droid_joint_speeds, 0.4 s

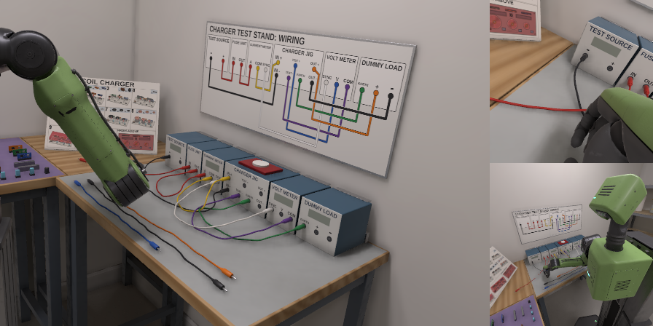R joints -12 35 129 -94 80, 398 -345 30, 18 8 -98, 47 -88 1, 6, tips 17 32 106, 18 63 108, 6 43 74, -10 40 66. Torso joints 729. Base. Camera -952 -294 536, 89 -33 -31, -31 -94 11

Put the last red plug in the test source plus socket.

[0.00, 0.01, 0.01, 0.00, 0.01, 0.94, 0.000, 0.000, 0.000, 0.000, 0.000, 0.000, 0.000, 0.000, 0.000, 0.000, 0.000, 0.000, 0.000, 0.000, 0.000, 0.416]
